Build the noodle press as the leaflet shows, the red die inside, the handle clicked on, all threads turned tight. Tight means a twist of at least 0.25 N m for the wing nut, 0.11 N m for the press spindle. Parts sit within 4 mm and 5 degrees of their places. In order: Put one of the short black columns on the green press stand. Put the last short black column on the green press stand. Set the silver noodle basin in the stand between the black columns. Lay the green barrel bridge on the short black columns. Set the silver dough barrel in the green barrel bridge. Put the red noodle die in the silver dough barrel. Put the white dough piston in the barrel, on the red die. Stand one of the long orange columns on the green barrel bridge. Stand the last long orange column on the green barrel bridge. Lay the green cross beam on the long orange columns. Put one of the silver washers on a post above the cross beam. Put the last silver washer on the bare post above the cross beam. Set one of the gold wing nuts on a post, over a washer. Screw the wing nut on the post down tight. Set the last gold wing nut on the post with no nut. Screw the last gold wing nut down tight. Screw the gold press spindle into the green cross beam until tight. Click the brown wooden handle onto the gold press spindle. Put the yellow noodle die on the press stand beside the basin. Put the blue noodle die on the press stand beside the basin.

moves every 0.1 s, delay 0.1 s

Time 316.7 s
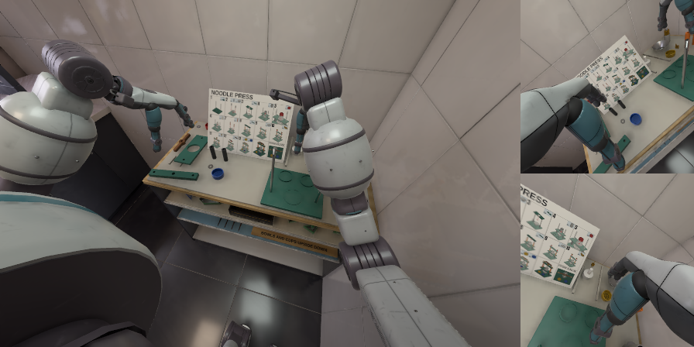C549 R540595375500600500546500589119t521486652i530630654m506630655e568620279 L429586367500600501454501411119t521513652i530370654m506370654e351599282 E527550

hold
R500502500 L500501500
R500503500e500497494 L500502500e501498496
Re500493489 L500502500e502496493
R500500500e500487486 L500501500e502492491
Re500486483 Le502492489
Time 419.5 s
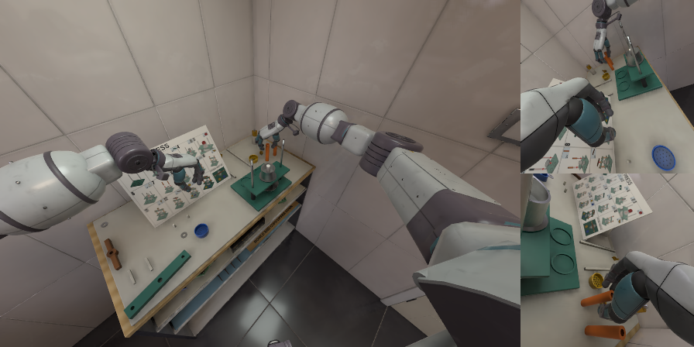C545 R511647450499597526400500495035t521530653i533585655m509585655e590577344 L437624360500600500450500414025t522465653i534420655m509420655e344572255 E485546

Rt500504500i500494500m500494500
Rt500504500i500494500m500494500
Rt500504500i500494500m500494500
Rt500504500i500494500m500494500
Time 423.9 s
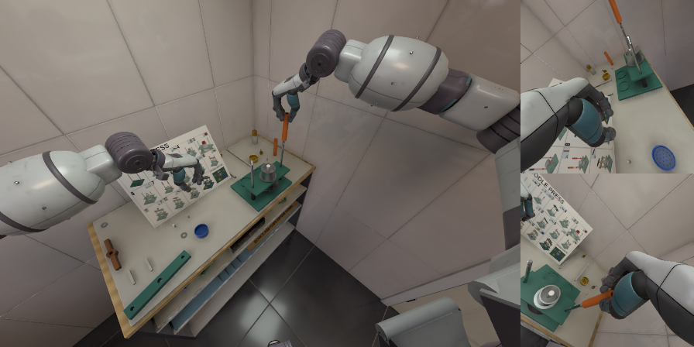C545 R526581408514598515426500567011t522540653i534570654m509573655e634544324 L437624360500600500450500414025t522465653i534420655m509420655e344572255 E485546

hold
hold
hold
R500505500
R500510500
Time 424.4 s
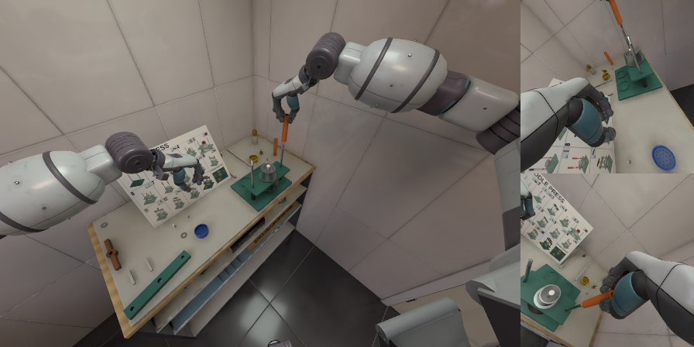C545 R526582408514598515426500567011t522540653i534570654m509573655e634545324 L437624360500600500450500414025t522465653i534420655m509420655e344572255 E485546

R500513501
R500511501
R500509500
R500507499
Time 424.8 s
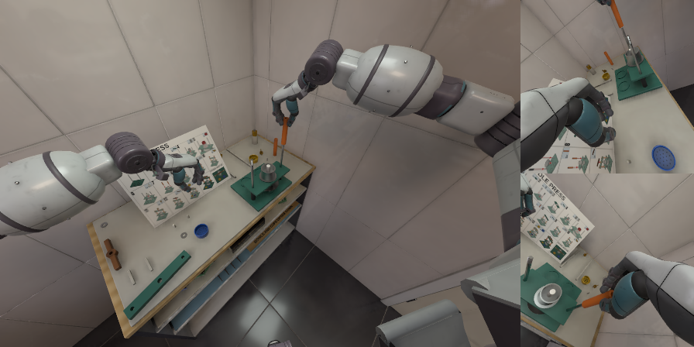C545 R525587408514598515426500567011t522540653i534570654m509573655e634546324 L437624360500600500450500414025t522465653i534420655m509420655e344572255 E485546

R500504499
R500502500
hold
hold
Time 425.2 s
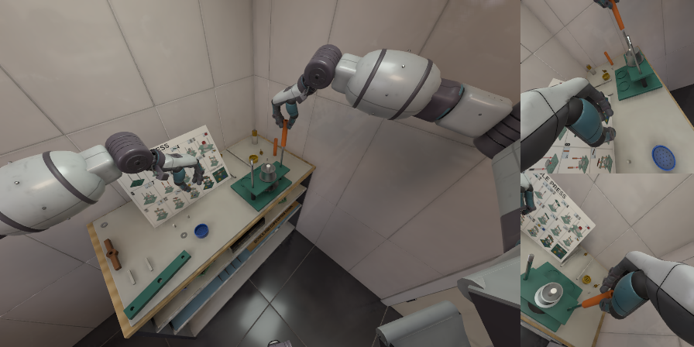C545 R525588408514598515426500567011t522540653i534570654m509573655e634547324 L437624360500600500450500414025t522465653i534420655m509420655e344572255 E485546

hold
hold
R500511500t499520494i498492498m499488495e501500499
R500524500t499521493i498491497
R500536500m499488494
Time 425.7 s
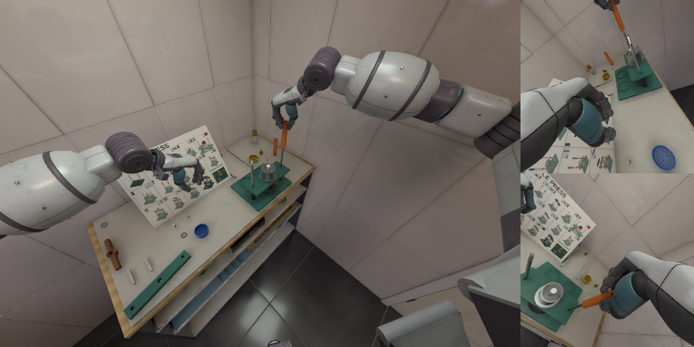C545 R525593409514598515426500567010t522541653i533570654m509573655e635547324 L437624360500600500450500414025t522465653i534420655m509420655e344572255 E485546

R501541500t500521493
R501544500
R500545500
R500541500e499511499
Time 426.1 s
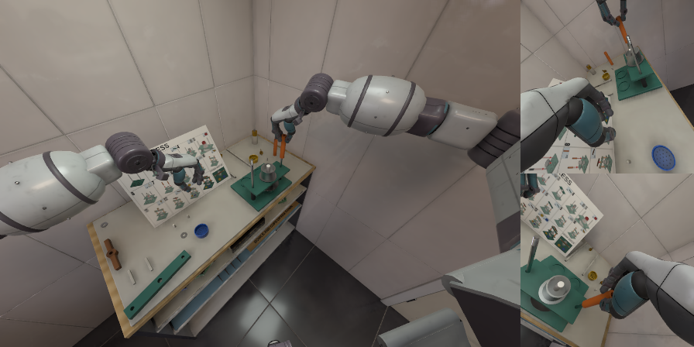C545 R525610408514598515426500567010t522541653i533570654m508572654e635554323 L437624360500600500450500414025t522465653i534420655m509420655e344572255 E485546

R501536501
R500525501
R501518500
R500509501
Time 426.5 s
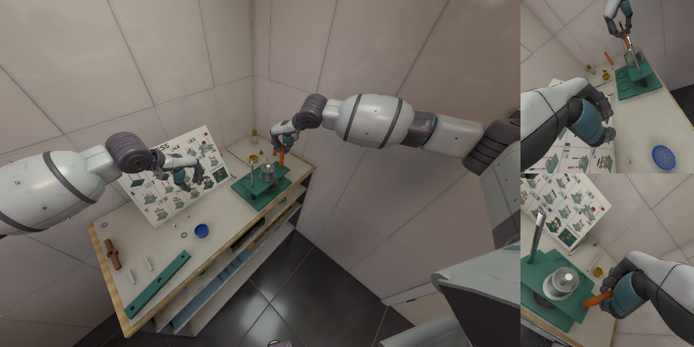C545 R525621408514598515426500567010t522541653i533570654m508572654e634557323 L437624360500600500450500414025t522465653i534420655m509420655e344572255 E485546

hold
hold
hold
R501504501t500516495i499494498m500491496
Rt500506499i500498500m500497499
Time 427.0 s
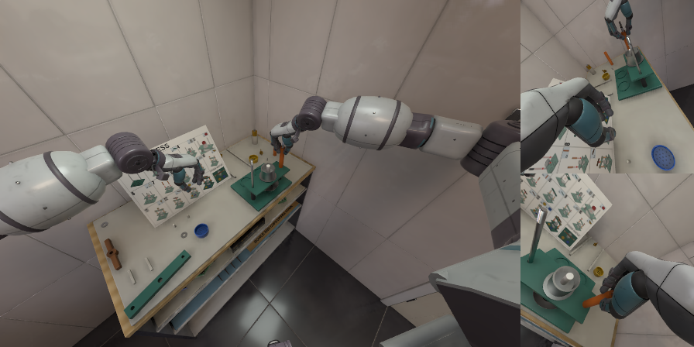C545 R525621409514598515426500567011t522540653i534570654m509572654e634558323 L437624360500600500450500414025t522465653i534420655m509420655e344572256 E485546

Rt500499500i500501500m500501500
R500503501
Ri500501500m500501500
R500498501t500500499i500501500m500501500
R500488500t500498500i500503500m500503500
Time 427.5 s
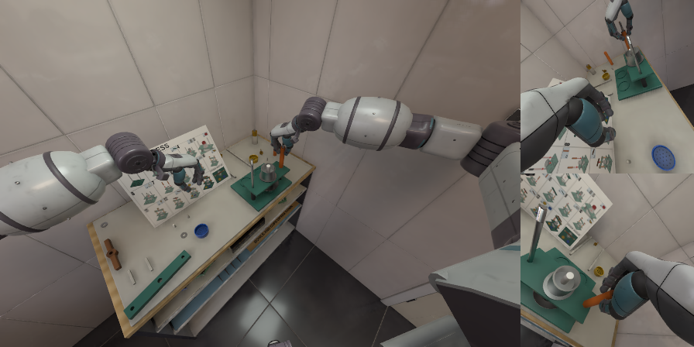C545 R525622408514598515426500567015t522538653i534571655m508574654e634558322 L437624360500600500450500414025t522465653i534420655m509420655e344572255 E485546

R500476500t500494500i500510500m500508500
R500463500t500490500i499516499m500511500
R500458500t500490500i500514500m500511500
R501463502t500494500i500508500e500485502
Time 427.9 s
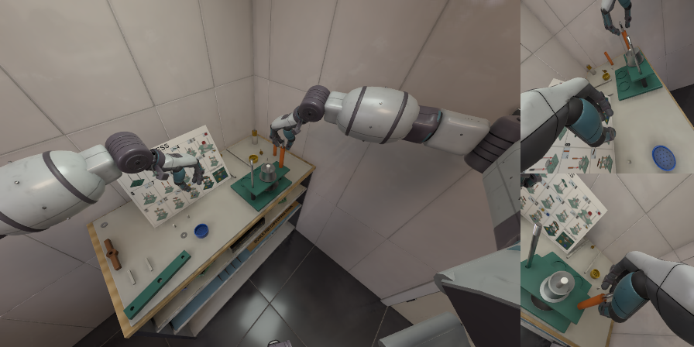C545 R525609409514598515426500567036t521529653i533586654m508585654e635554323 L437624360500600500450500414025t522465653i534420655m509420655e344572255 E485546

R503474506t500499500
R508492518500502499500
R512507531501504499500
R510521542501505499500m501500500
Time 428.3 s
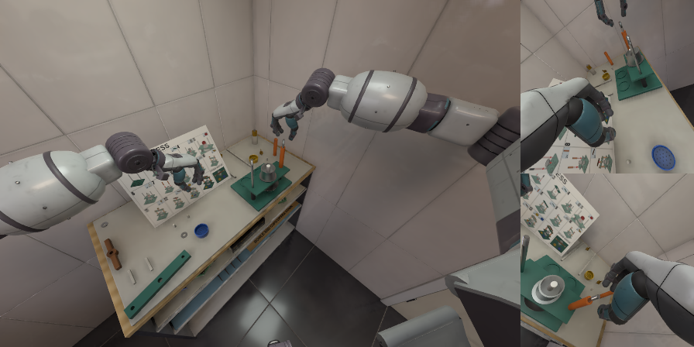C545 R528604415515598515427500569040t521528653i534588654m508588654e633552325 L437624360500600500450500414025t522465653i534420655m509420655e344572255 E485546

R505529548502506499500
R499533550502507499500e473512520
R495533550502507499500e468511522
R492532550502507499500e464512523
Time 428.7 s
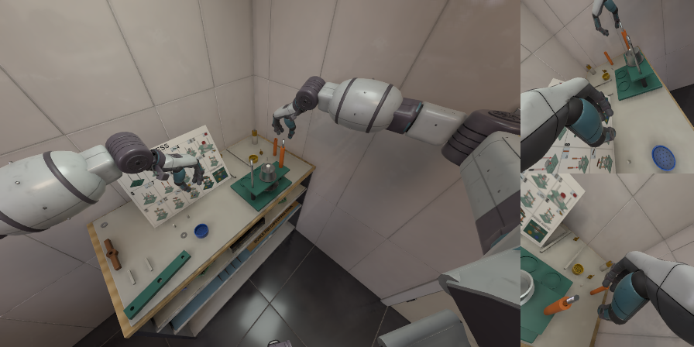C545 R529616435517597515434500575040t521528653i534589654m509588654e623556332 L437624360499600500450500414025t522465653i534420655m509420655e344572255 E485546

R491533549502508498500
R491532548502508498500
R491528546502507499500
R493522537502506499500
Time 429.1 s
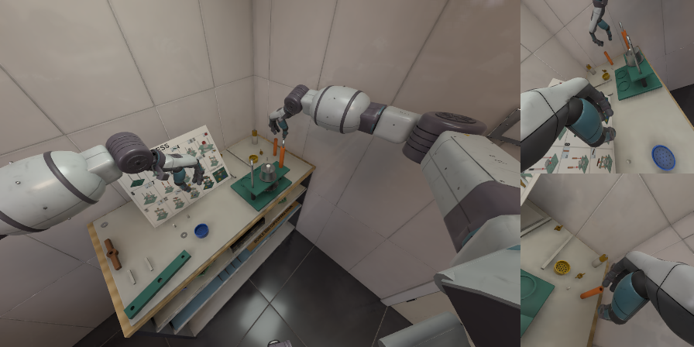C545 R526628454520597513442501581040t521528653i534589654m509588654e606562341 L437624360499600500450500414025t522465653i534420655m509420655e344572255 E485546

R495516526502504499500
R497507513
R499502505
hold
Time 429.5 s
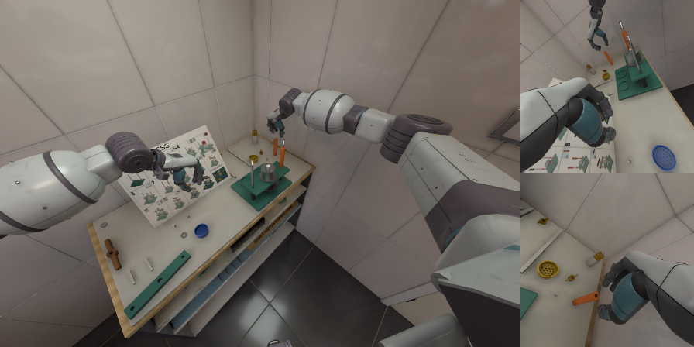C545 R525632462521597514445501583040t521528653i534589654m509588654e599565344 L437624360500600500450500414025t522465653i534420655m509420655e344572255 E485546

hold
hold
hold
hold
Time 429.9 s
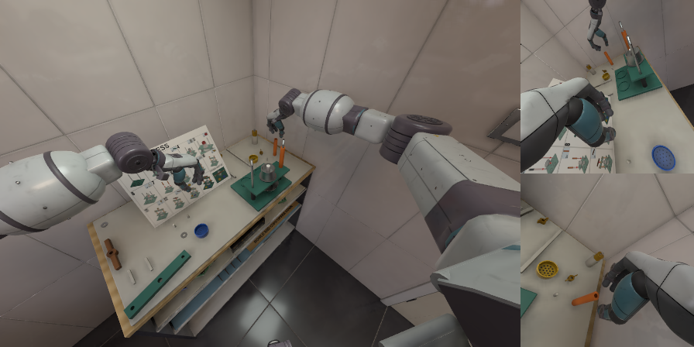C545 R525633462522597514445500583040t521528653i534589654m509588654e599565344 L437624360500600500450500414025t522465653i534420655m509420655e344572255 E485546

R500500501
hold
hold
hold
R496508499t500499500i500501500e498500501
